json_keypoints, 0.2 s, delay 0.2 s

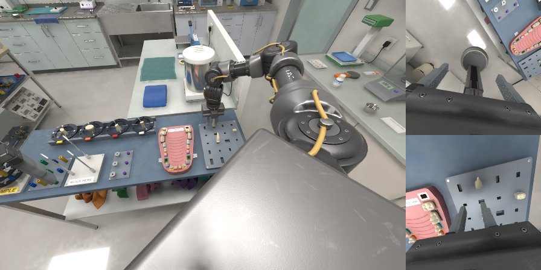R 463 -509 95, 0 0 -100, -61 -79 -1, 33. L 371 112 463, 0 0 -100, 0 -100 0, 110. Base. Head -47 52. Camera 102 -56 716, 43 -45 -78, -73 -69 0
{"right": {"points": [462.1, -509.2, 215.4, 478.8, -488.0, 95.6, 446.5, -529.7, 95.3]}, "left": {"points": [370.7, 111.8, 582.8, 370.7, 46.7, 462.8, 370.6, 176.7, 462.7]}, "base": [0.0, 0.0, 0.000], "head": [-0.813, 0.901]}

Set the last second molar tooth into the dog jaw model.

{"right": {"points": [385.0, -581.2, 211.1, 401.9, -559.5, 91.0, 367.7, -603.5, 91.2]}, "left": {"points": [370.8, 112.3, 582.7, 370.9, 47.3, 462.7, 370.7, 177.3, 462.7]}, "base": [0.1, 0.0, 0.000]}
